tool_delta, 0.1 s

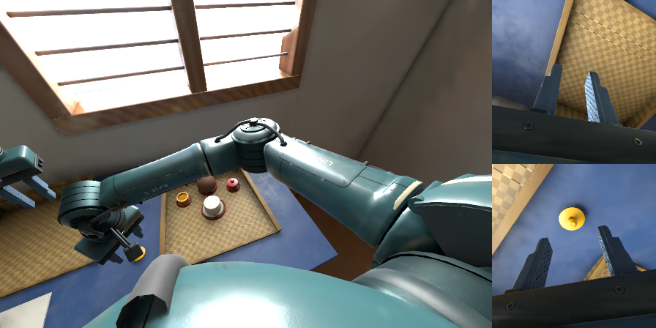R -291 461 172, -16 99 5, -37 -1 -93, 54. L -476 353 237, 1 100 1, -80 1 -60, 28. Base. Camera 536, 0 71 70, 100 0 0

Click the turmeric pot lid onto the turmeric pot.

R501499500500499500500 L500499500500500500500 B500500500
